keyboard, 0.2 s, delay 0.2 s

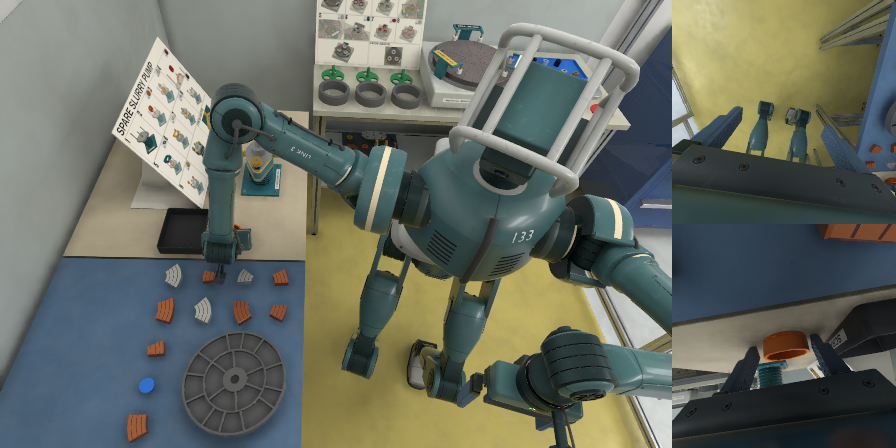R -205 874 629, -8 71 70, -99 0 -12, 71. L 305 642 154, 0 100 0, -97 0 25, 110. Base. Camera 889, 6 79 61, 100 -8 0

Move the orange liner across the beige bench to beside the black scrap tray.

R> a1 r24 s6
